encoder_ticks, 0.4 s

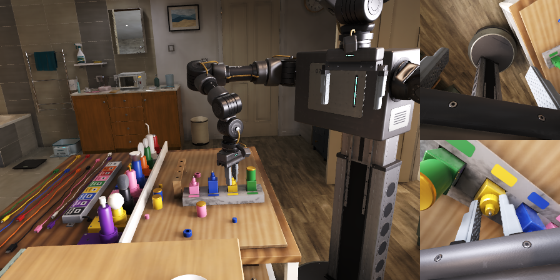R joints 94 29 -114 120 -68 -8 73, 426 -202 86, 0 0 -100, 96 27 0, 26. L joints 153 32 -118 126 -65 46 -164, 380 220 433, 0 0 -100, 23 -97 0, 110. Torso joints 763. Base. Camera 1038 647 580, -50 -81 -30, -84 54 -5
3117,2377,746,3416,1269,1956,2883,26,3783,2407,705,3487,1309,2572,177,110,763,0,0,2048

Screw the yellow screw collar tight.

3102,2382,767,3418,1250,1949,3379,16,3782,2408,708,3489,1308,2571,179,110,764,0,0,2048
